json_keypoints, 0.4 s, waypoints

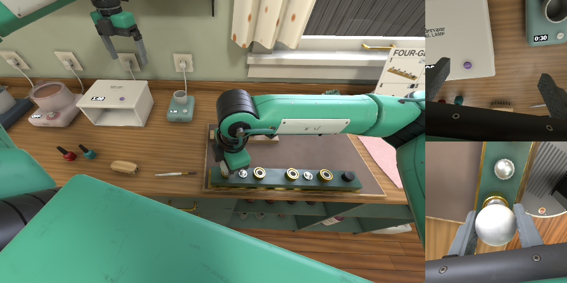R 352 56 955, 1 0 -100, -78 -63 0, 43. L 556 468 1119, 0 0 -100, 0 -100 0, 110. Base. Camera 126 26 1367, 58 20 -79, 32 -95 0
{"right": {"points": [351.0, 56.2, 1075.3, 376.3, 75.5, 955.4, 327.2, 36.0, 955.2]}, "left": {"points": [555.8, 468.5, 1239.1, 555.6, 403.3, 1119.2, 555.6, 533.3, 1119.0]}, "base": [0.0, 0.0, 0.000]}

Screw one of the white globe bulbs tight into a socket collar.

{"right": {"points": [349.4, 56.2, 1071.6, 380.5, 80.1, 951.6, 319.5, 31.3, 951.5]}, "left": {"points": [555.5, 468.1, 1238.9, 555.3, 403.0, 1119.0, 555.3, 533.0, 1118.9]}, "base": [0.2, 0.1, 0.000]}
